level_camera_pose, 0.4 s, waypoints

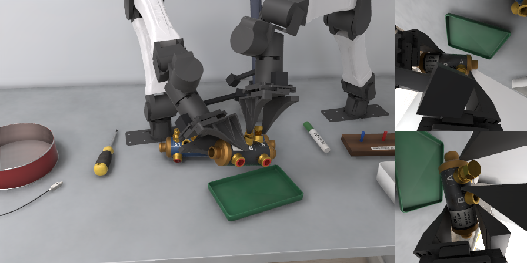R 82 499 670, 50 56 -65, 46 -82 -35, 53. L 128 475 722, -3 83 -56, 93 23 29, 34. Camera 636, 0 55 83, 100 0 0
R521625418550556435546418465053 L532619431497583444593523529034

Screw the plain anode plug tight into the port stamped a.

R521625418550557435547419466042 L532618430497583444552549570007
